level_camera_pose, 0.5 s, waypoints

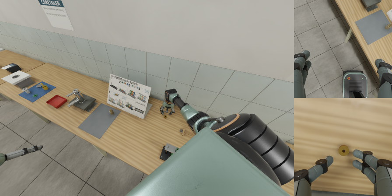R 170 790 550, -1 100 -1, -97 -1 26, 38, tips 0 -28 145, 12 28 147, -12 27 146. L -504 471 111, -20 91 37, 82 -5 56, 126, tips 0 75 145, 12 -74 147, -12 -74 147. Base. Head -35 47. Camera 1677, 0 73 68, 100 0 0
R543698388499600499403499526038t500500500i500500500m500500500 L374618278480591537582495556126t500500500i500500500m500500500 B500500500 E500500

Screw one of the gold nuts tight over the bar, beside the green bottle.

R543701387500600500403500525039 L374617277480591537582495556126
